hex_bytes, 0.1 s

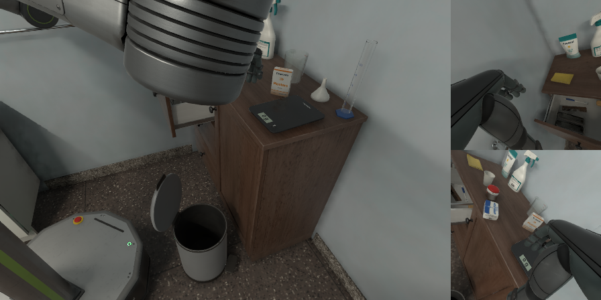R 26 334 650, 2 100 4, 57 -4 82, 96, tips 18 0 149, 25 114 150, 5 114 149, -15 111 145, -32 111 128. L -395 125 1137, 6 99 10, -41 11 -91, 114, tips 18 13 147, 25 -124 148, 5 -125 149, -15 -125 145, -33 -123 122. Camera 1357, 0 67 74, 100 0 0

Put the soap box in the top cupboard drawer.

8598A08277F480189835680080E7F88008127F78007E78018007EA8007F77F27FE79086181F8567E97F9000800800800800800800800800800800800800800800800
